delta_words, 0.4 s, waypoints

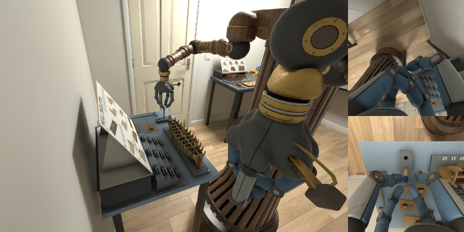R -50 509 1070, 0 100 0, -37 0 -93, 24, tips 0 -22 179, 22 0 179, 0 22 179, -22 0 179. L 161 288 213, 1 100 0, -73 1 -68, 4, tips 0 16 167, -25 0 113, -1 -7 177, 15 0 151. Base. Camera 645, 2 49 87, 100 -4 0

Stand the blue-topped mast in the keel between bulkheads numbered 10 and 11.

R down 30 tipaway 0 open 1t500499500i500500500m500501500r499500500 L right 0 open 2t500501502i499500501m500499499r502500498 B500500500
